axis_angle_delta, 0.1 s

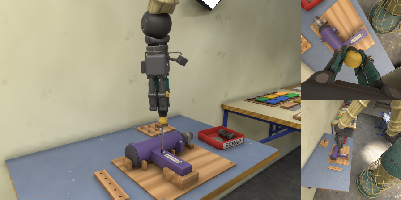R 582 -396 226, -6 -2 -100, -15 99 -1, 31. Base. Camera 344 240 411, 38 -89 -25, -92 -39 1

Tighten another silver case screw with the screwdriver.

position: 0.0 -0.1 0.0; rotation: -0.84 0.47 0.28 0.7; gripper: 2.2
base: 0.0 0.0 0.0
